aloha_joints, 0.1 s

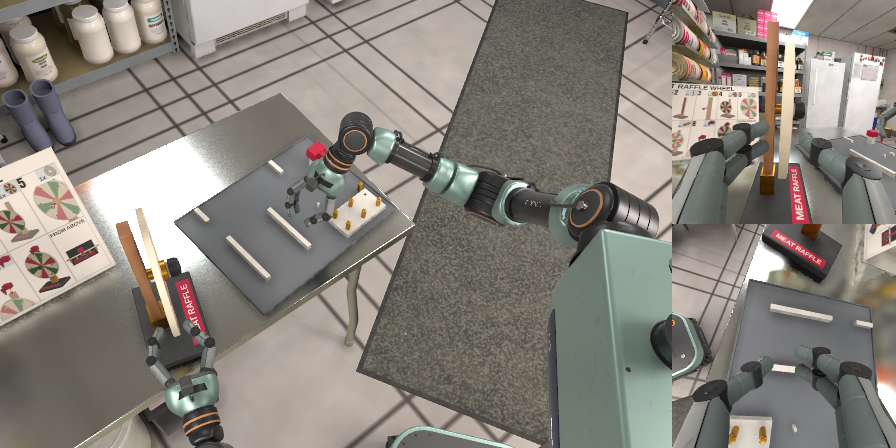R joints 21 38 88 58 -87 23, 584 -380 132, 37 35 -86, 89 -40 22, 22, tips 0 -20 145, 12 19 147, -12 19 147. L joints 38 -7 44 99 -52 -15, 733 -22 196, 57 -81 10, -82 -58 -1, 32, tips 0 25 145, 12 -24 147, -12 -24 147. Torso joints 762. Base. Camera 438 333 1127, 6 -58 -81, -98 -20 8
[0.659, -0.120, 0.773, 1.720, -0.899, -0.268, 0.25, 0.000, 0.025, 0.145, 0.012, -0.024, 0.147, -0.012, -0.024, 0.147, 0.373, 0.656, 1.528, 1.010, -1.518, 0.393, 0.18, 0.000, -0.020, 0.145, 0.012, 0.019, 0.147, -0.012, 0.019, 0.147, 0.762, 0.000, 0.000, 0.000]

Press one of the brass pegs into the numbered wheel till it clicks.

[0.659, -0.120, 0.772, 1.720, -0.900, -0.268, 0.25, 0.000, 0.025, 0.145, 0.012, -0.024, 0.147, -0.012, -0.024, 0.147, 0.405, 0.657, 1.488, 0.904, -1.654, 0.334, 0.18, 0.000, -0.020, 0.146, 0.012, 0.020, 0.147, -0.012, 0.020, 0.147, 0.762, 0.000, 0.000, 0.000]
